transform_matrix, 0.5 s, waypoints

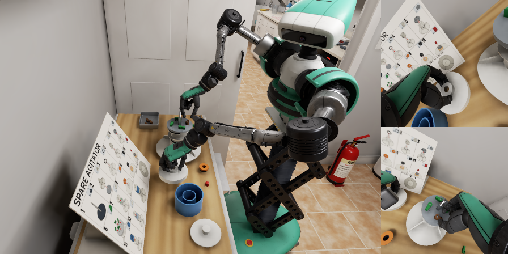R 473 11 198, 4 20 -98, 98 -18 0, 8, tips 15 31 125, 15 63 126, 6 44 74, -10 40 66, -21 39 60. L 540 216 87, 1 1 -100, -100 0 -1, 30, tips 15 -23 125, 24 -68 125, 6 -68 125, -10 -43 56, -22 -42 51. Base. Camera 570 923 751, -10 -83 -56, -99 8 6
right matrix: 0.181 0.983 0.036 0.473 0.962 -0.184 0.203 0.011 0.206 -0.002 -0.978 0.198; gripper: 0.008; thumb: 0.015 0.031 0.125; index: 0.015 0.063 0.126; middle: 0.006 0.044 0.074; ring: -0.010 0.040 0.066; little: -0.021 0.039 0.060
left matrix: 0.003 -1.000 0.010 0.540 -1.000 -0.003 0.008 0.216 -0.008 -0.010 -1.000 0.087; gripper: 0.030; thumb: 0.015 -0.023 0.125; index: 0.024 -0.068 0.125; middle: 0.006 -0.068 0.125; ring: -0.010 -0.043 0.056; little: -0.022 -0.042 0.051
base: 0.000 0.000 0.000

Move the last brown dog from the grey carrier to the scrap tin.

right matrix: 0.252 0.966 0.052 0.471 0.946 -0.257 0.198 0.013 0.204 -0.001 -0.979 0.196; middle: 0.006 0.044 0.073
left matrix: 0.002 -1.000 0.008 0.539 -1.000 -0.002 0.014 0.216 -0.014 -0.008 -1.000 0.086; gripper: 0.016; thumb: 0.016 -0.040 0.121; index: 0.022 -0.056 0.123; middle: 0.006 -0.062 0.123; ring: -0.011 -0.043 0.055; little: -0.021 -0.041 0.051
base: 0.000 0.000 0.001
